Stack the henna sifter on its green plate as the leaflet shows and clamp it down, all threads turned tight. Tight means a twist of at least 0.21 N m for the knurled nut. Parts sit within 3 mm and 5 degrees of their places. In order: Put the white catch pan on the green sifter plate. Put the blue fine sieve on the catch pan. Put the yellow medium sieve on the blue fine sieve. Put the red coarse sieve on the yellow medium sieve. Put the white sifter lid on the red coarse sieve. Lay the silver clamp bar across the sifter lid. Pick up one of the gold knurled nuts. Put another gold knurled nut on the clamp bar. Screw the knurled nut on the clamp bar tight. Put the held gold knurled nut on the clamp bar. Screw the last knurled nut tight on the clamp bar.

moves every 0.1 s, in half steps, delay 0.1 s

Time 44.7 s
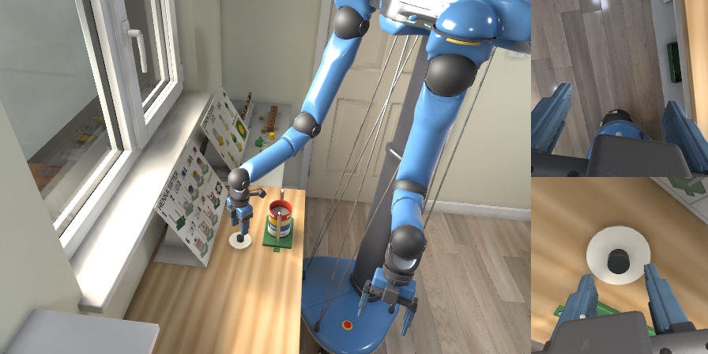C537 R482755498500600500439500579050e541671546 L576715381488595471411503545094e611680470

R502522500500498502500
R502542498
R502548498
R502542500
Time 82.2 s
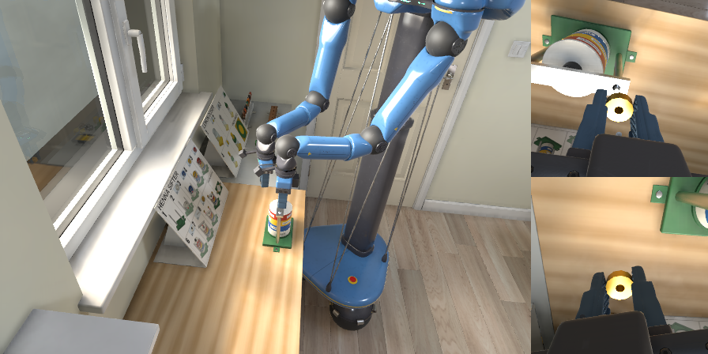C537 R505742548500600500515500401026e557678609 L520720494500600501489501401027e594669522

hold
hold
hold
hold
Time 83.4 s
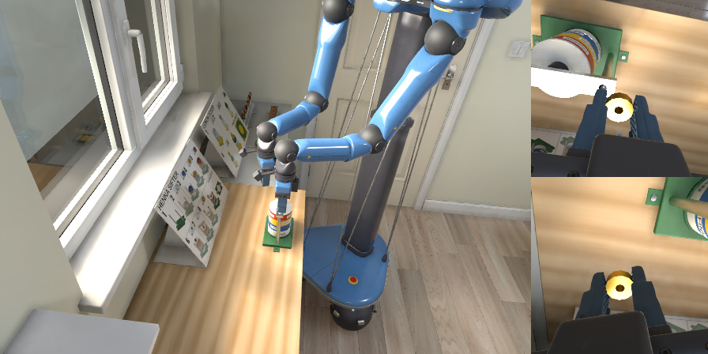C537 R505737546500600499523499403026e556678608 L519721489500600500487500401027e592667519

R543434451502464498500 L491522422498508502500
R551438457500464498500 L494514446498506502500
R549448459498468500500 L496506474
R544460461498472500500 L500500494
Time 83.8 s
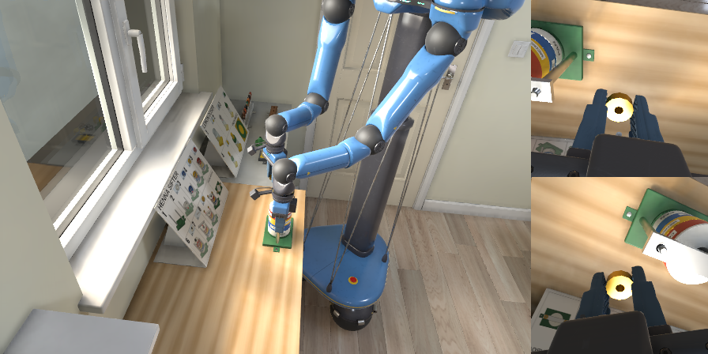C537 R515722534500600500550500413026e556677601 L516727471500600500481500402027e586661510

R530482468500480498500
R519502477500486498500 L500498500
R509508487
hold
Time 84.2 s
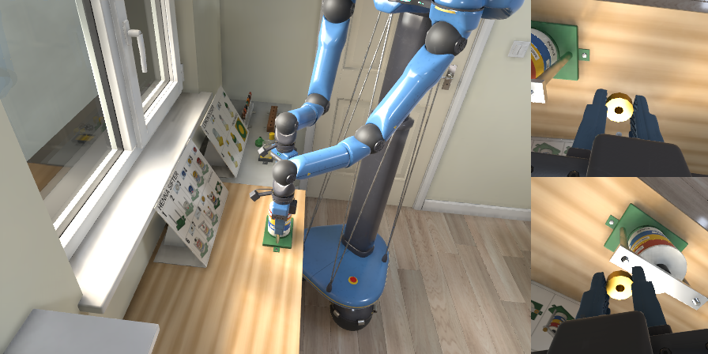C537 R521719528500600500561500421026e556676598 L516727471500600499481499402027e586661510

hold
hold
hold
hold
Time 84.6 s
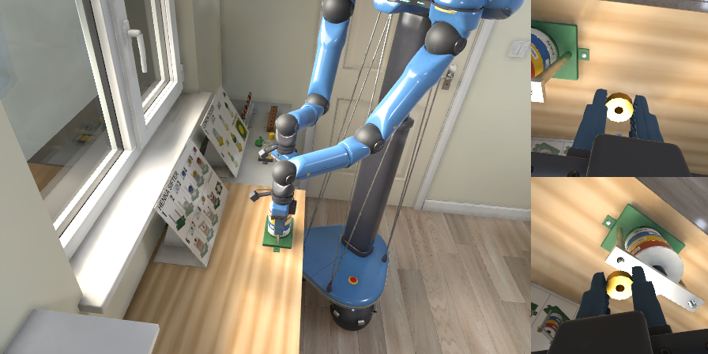C537 R521719528501600500562499421026e556676598 L516727471500600499481499402027e586661510

L502498498
R500500498
hold
hold
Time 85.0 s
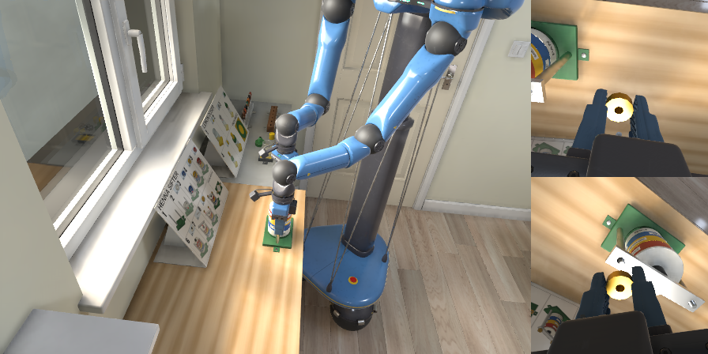C537 R521719528501600500562499421026e556676598 L516727471500600499481499402027e586661510

R502498500
hold
R502510500
R502530500500500502500
R504538500
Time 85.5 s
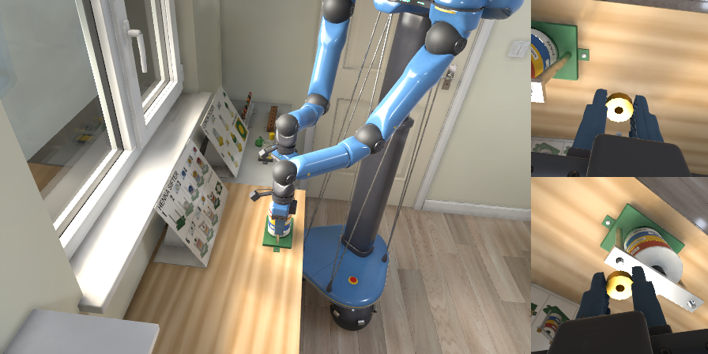C537 R521720527501600500562499421026e556676598 L517727471500600499481499402027e586661510

R502532500
R500522500
R500518502
R502512502
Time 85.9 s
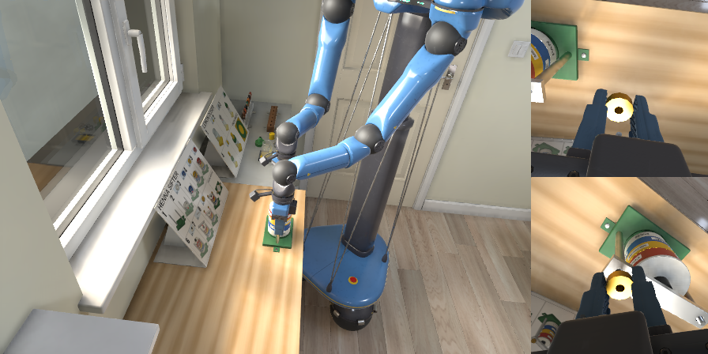C537 R521728527500600500562500421026e557676599 L516727471500600499481499402027e586661510

hold
hold
L502498500
hold
R500498502500522500500
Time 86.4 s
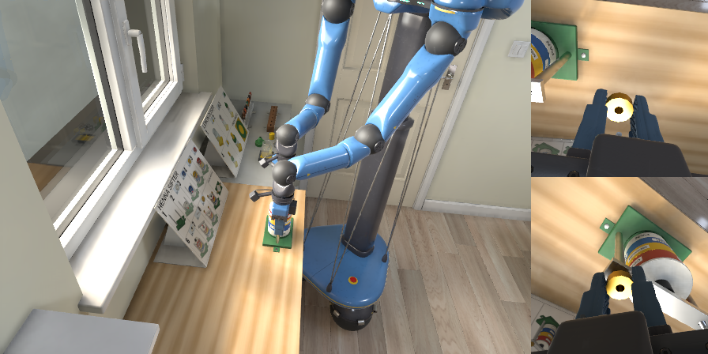C537 R521729527500600500562500421026e557677599 L517727470500600499481499402027e586661510

R500498502500564500500
R500500502500596500500
R500500502500606500500
R500500502500604500500
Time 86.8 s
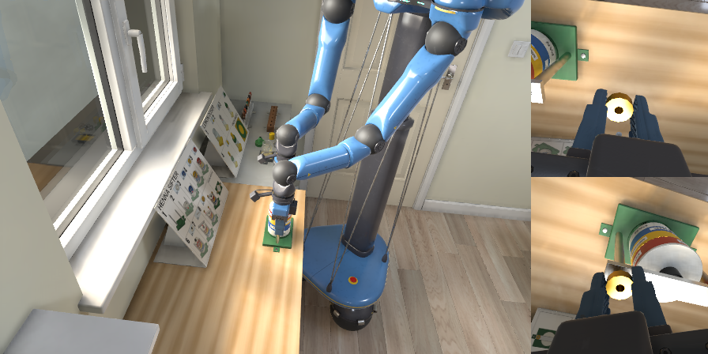C537 R522729527499600500514500401026e557676599 L517727470500600499481499402027e586661510

R500498502500604500500
R500498502500604500500
R500498502500604500500
R500498504500606500500
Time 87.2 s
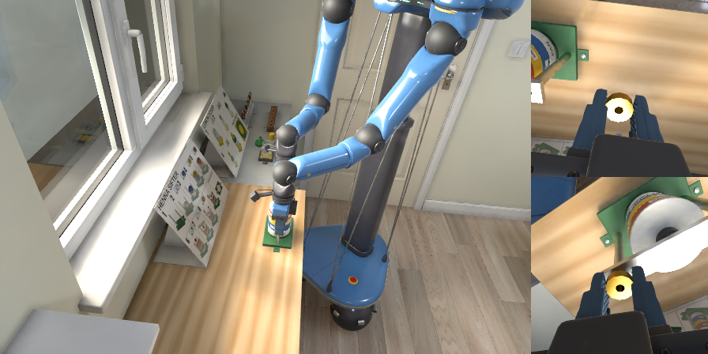C537 R521729527500600500440500420026e557676599 L517727470500600499481499402027e586661510

R500498504500606500500
R500498504500604500500
R502498504500604500500
R502498504500606500500
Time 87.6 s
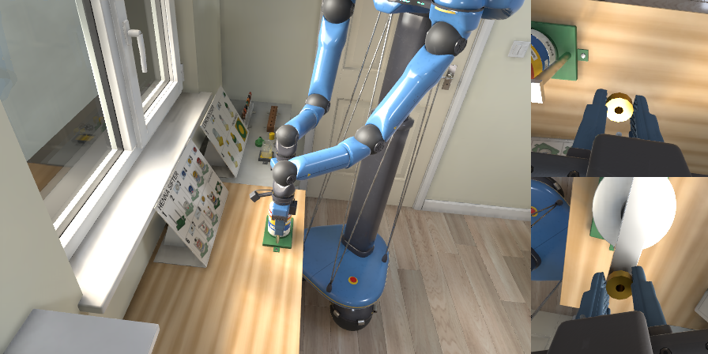C537 R521729527500600500401500487026e556676599 L517727470500600499481499402027e586661510

R502498504500604500500
R502498504500604500500
R502498504500604500500
R502498504500604500500
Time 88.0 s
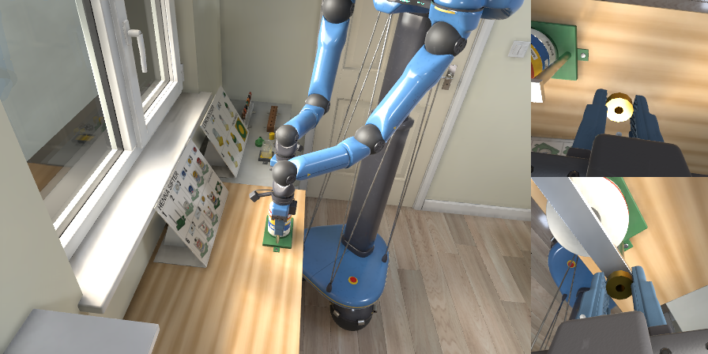C537 R521729527500600500416500554026e556676599 L516727470500600499481499402027e586661510

R502498504500604500500
R502498504500606500500
R502498504500606500500
R502498504500604500500
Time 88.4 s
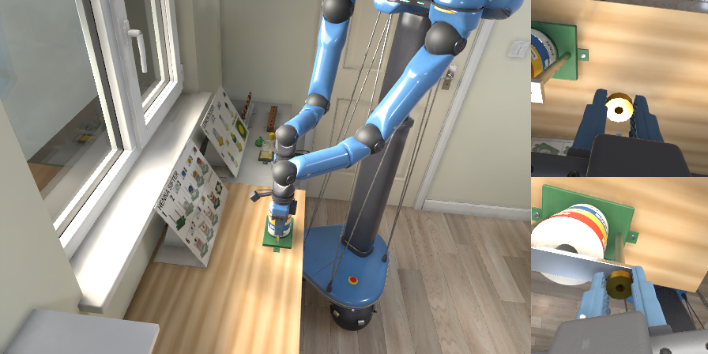C537 R521729527500600500489500599026e556676599 L516727470500600499481499402027e586661510

R502498504500604500500
R502498502500604500500
R504498502500604500500
R502498502500606500500
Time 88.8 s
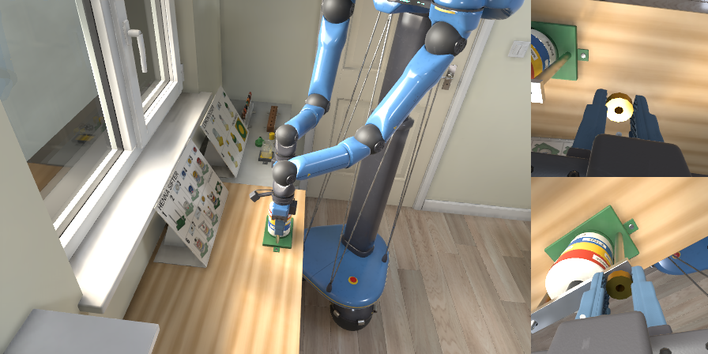C537 R521729527500600500563500578026e557676599 L517727470500600499481499402027e586661510

R502498502500606500500
R502498502500604500500
R502498502500604500500
R502498502500586500510
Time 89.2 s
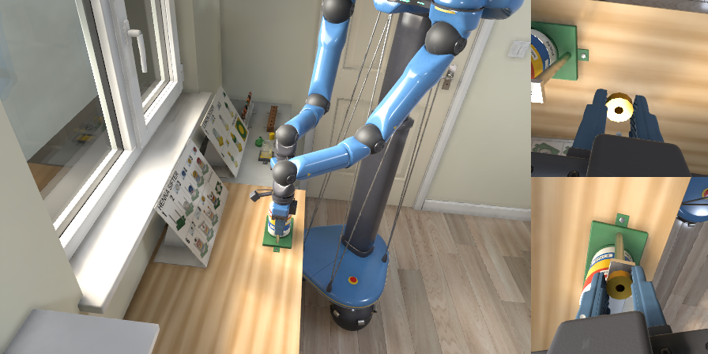C537 R521729527500600500600500509026e557677599 L517727470500600499481499402027e586661510

R502498502500550500500
R502498502500522500500
hold
hold
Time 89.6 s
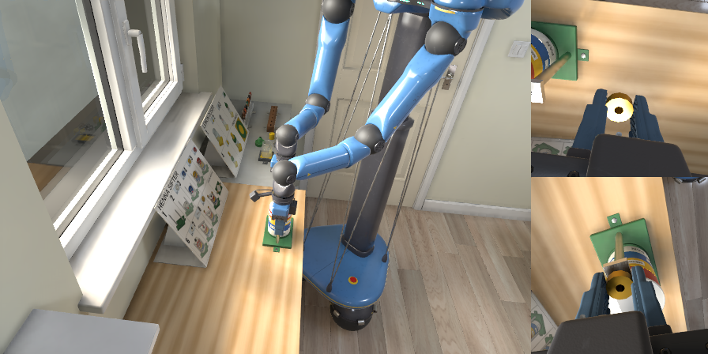C537 R521729527500600500597500475032e557677599 L517727470500600499481499402027e586661510

hold
hold
hold
hold
R500500500500456500500
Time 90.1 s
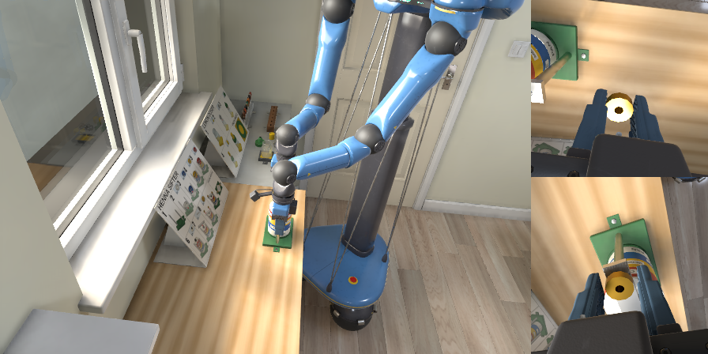C537 R522729528500600500597500476036e557677599 L517727470500600499481499402027e586661510

R500500500500410500500
R500498500500394500500
R500498500500394500500
R500500500500392500500
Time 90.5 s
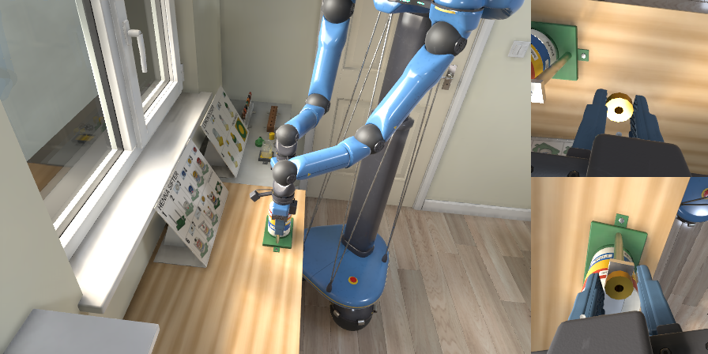C537 R522729527500600500593500538036e557677599 L517727470500600499481499402027e586661510

R500500500500392500500
R500498500500394500500
R500498500500394500500
R500500500500392500500
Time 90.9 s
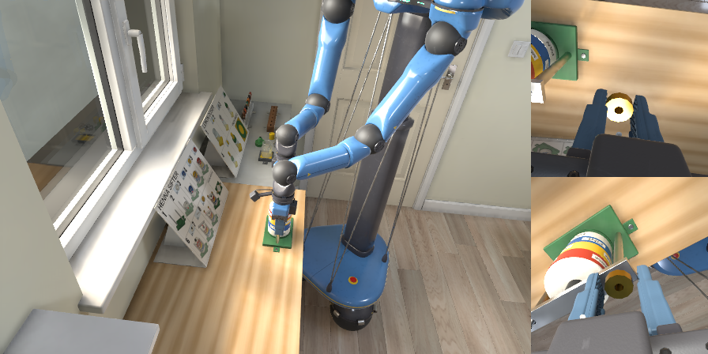C537 R521729527500600500527500596036e557676599 L517727470500600499481499402027e586661510

R502500500500392500500
R502500502500394500500
R500500502500394500500
R500500500500392500500
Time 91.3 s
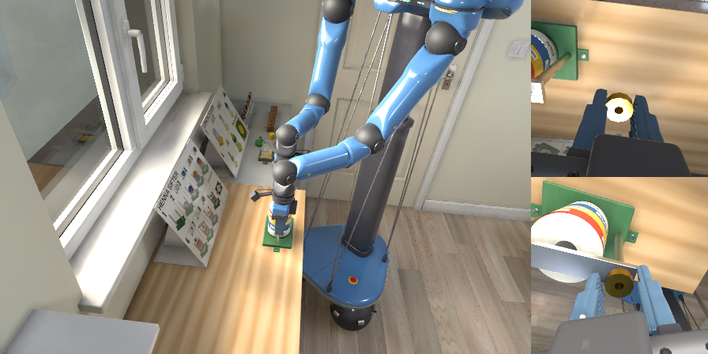C537 R522729528500600500457500590036e557676599 L517727470500600499481499402027e586661510

R500498500500392500500
R500498500500392500500
R500500500500394500500
R500500500500394500500
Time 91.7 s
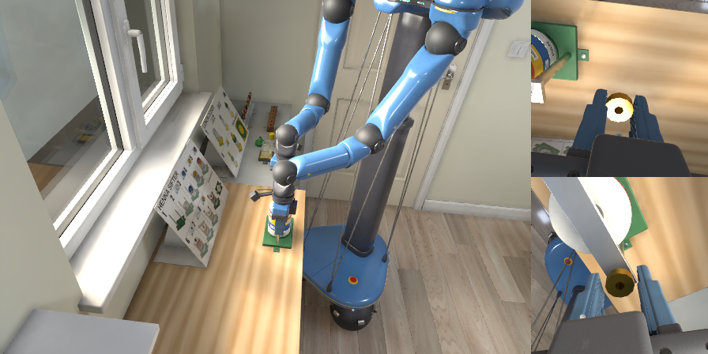C537 R522729527500600500402500521036e556676599 L517727470500600499481499402027e586661510

R500500500500392500500
R500498500500392500500
R500498502500394500500
R500500502500394500500
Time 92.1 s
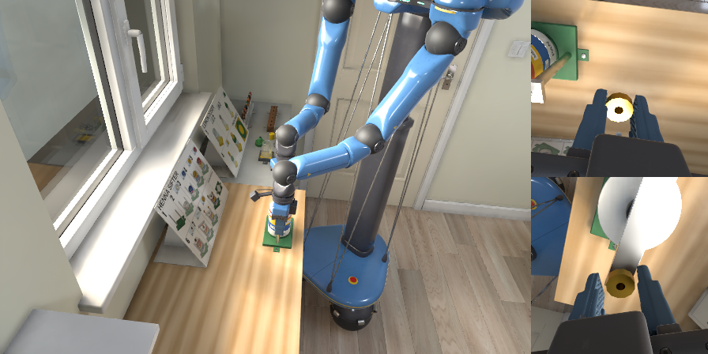C537 R521729527500600500418500443036e556676599 L517727470500600499481499402027e586661510

R500500500500394500500
R502500500500392500500
R502500500500392500500
R500500500500394500500
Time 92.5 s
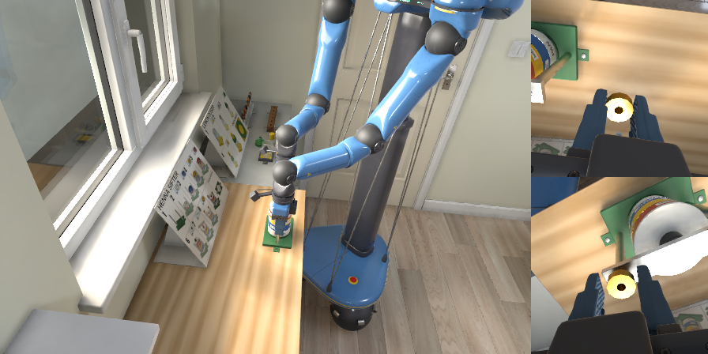C537 R522729527500600501475501403036e556676599 L517727470500600499481499402027e586661510

R500498500498394500500
R500498500498392500500
R500500500500398500483
R500500500500432500500
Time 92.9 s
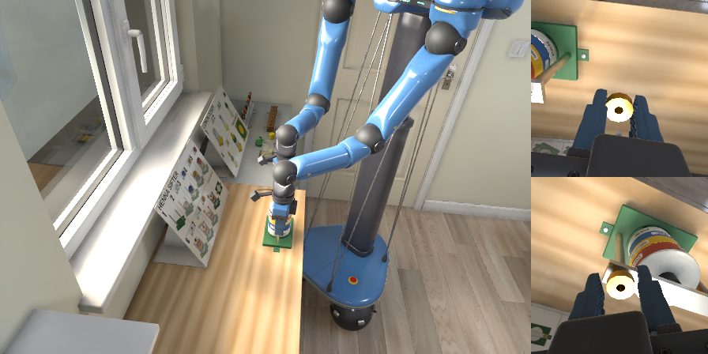C537 R521729527500600500560500420036e557676599 L517727470500600499481499402027e586661510

R500500500500466500500
R500500502500486500500
hold
R500498502
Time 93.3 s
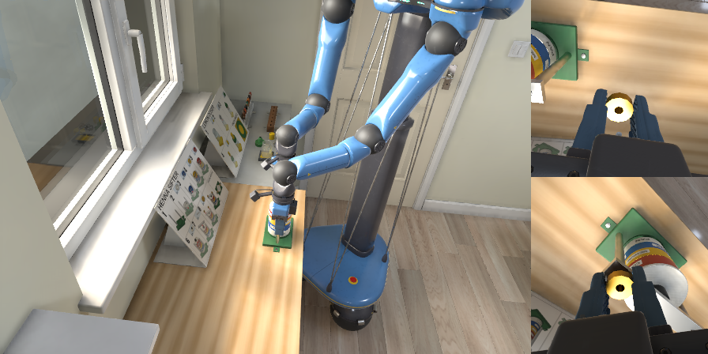C537 R521729527500600500572500431027e557676599 L517727470500600499481499402027e586661510

hold
R500498502500500500492
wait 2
R500498502500546500500
R500498502500592500500
R500498502500608502500
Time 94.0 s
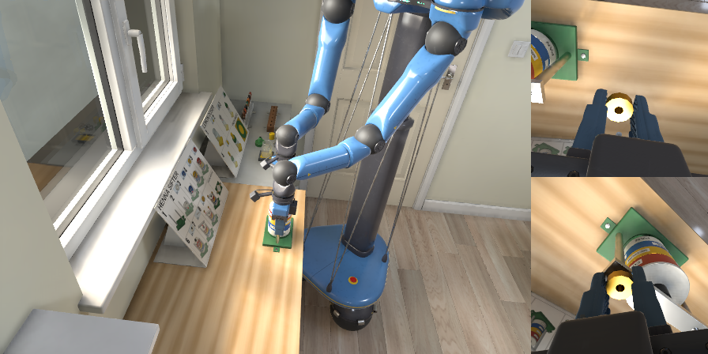C537 R522729527500600500554500416026e557676599 L517727470500600499481499402027e586661510

R500498502500608502500
R500498502500608500500
R500498502500608500500
R500498502500610500500
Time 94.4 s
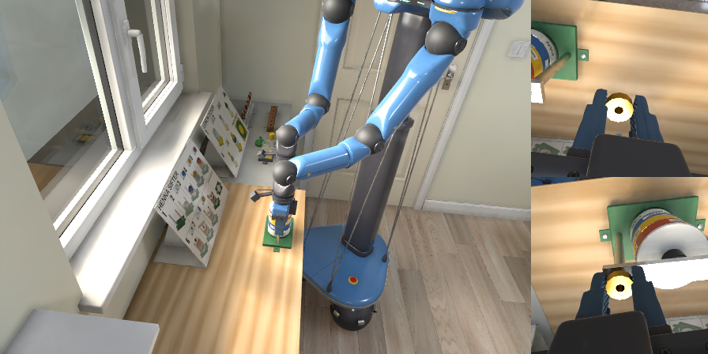C537 R522729527500600500487500401026e557676599 L517727470500600499481499402027e586661510

R500498504500608500500
R500498504500608500500
R500498504500608500500
R500498504500608500500
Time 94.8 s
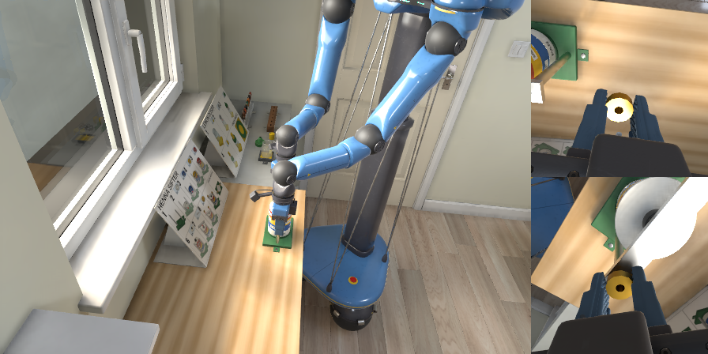C537 R521729527500600500413500450026e557676599 L517727470500600499481499402027e586661510

R500498504500610500500
R502498504502610500500
R502498504500608500500
R502498504500608500500
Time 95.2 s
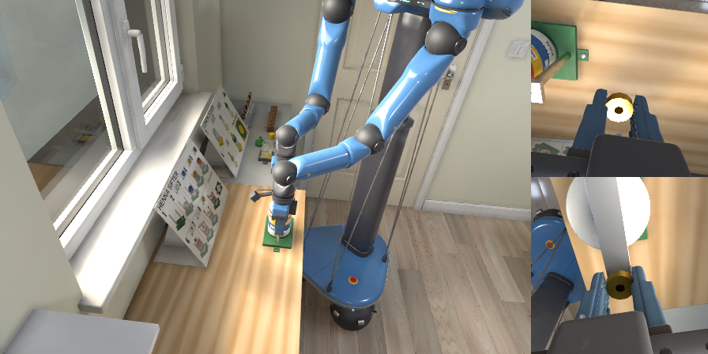C537 R521729527500600500402500520026e556676599 L517727470500600499481499402027e586661510

R502498504502608500500
R502498504500608500500
R502498504500608498500
R502498504500610498500
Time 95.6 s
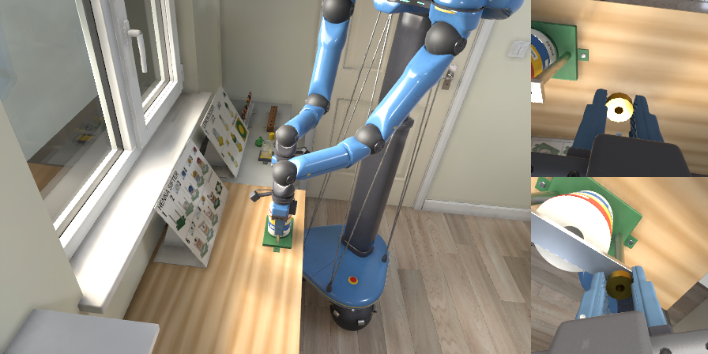C537 R521729527500600500456500590026e556676599 L517727470500600499481499402027e586661510

R502498504500608500500
R502498502500608500500
R502498502500608500500
R502498502500608500500
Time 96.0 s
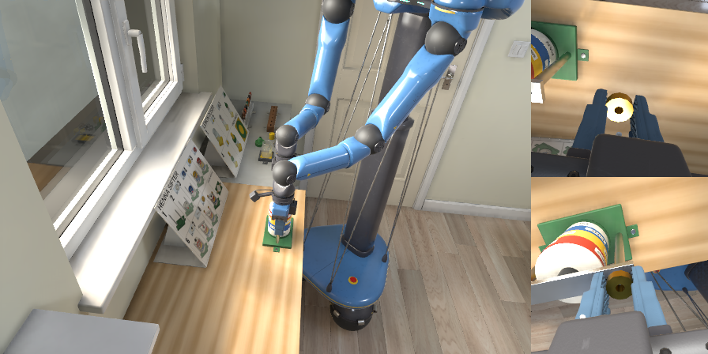C537 R521729527500600500525500597026e557676599 L517727470500600499481499402027e586661510

R502498502500608500500
R502498502500608500500
R502498502500608500500
R502498502500608500500
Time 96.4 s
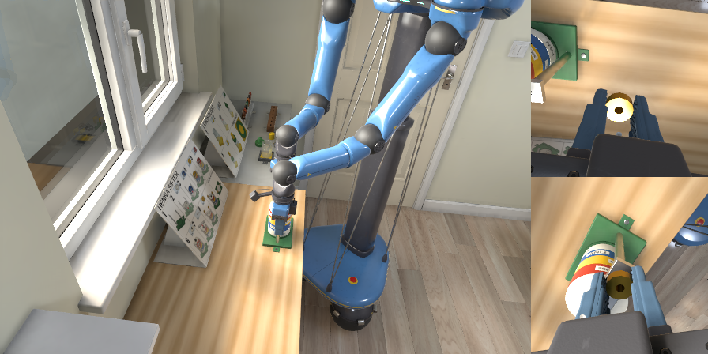C537 R521729527500600500592500538026e557676599 L517727470500600499481499402027e586661510

R502498502500600500510
R502498502500570500500
R502498502500536500500
hold
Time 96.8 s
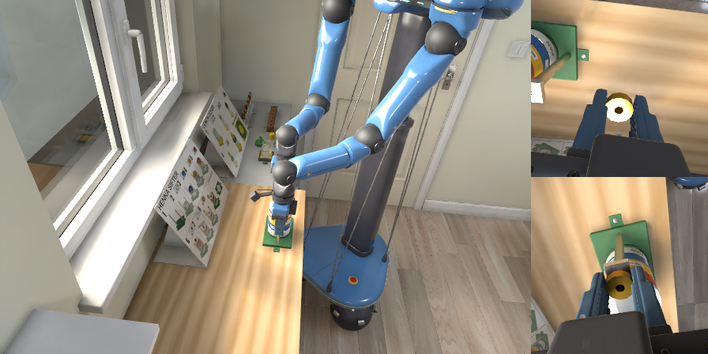C537 R521729527500600500597500477032e557676599 L517727470500600499481499402027e586661510

R500500500500502500500
hold
hold
R500498500
